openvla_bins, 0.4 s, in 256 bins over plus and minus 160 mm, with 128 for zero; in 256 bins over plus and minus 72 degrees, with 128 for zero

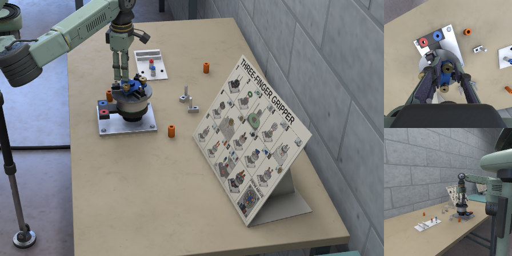R -213 -174 1924, -3 82 58, 20 -56 80, 29. Base. Camera 1139, 3 -81 -58

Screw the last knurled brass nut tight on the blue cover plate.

128 128 128 130 55 76 61 128 128 128
